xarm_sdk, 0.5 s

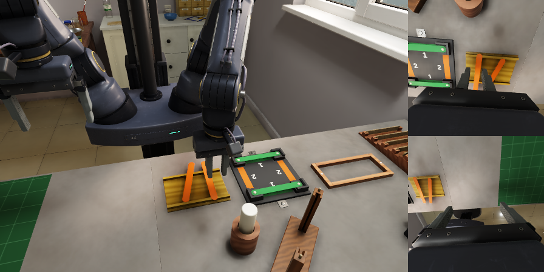R 401 -195 265, 0 0 -100, 0 -100 0, 110. L 453 130 91, 0 0 -100, -2 -100 0, 26. Base. Camera 874 -10 547, -77 19 -61, 24 97 1
right.set_servo_cartesian([401.2, -194.5, 265.0, -180.0, 0.1, 0.0])
right.set_gripper_position(850)
left.set_servo_cartesian([452.6, 130.2, 91.1, -179.7, -0.3, -1.4])
left.set_gripper_position(203)
base.move(0.0, 0.0, 0.0)

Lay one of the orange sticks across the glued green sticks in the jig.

right.set_servo_cartesian([401.0, -194.5, 265.1, -180.0, 0.0, 0.0])
left.set_servo_cartesian([405.9, 122.8, 52.3, -179.8, -0.1, -1.5])
base.move(0.0, 0.2, 0.0)
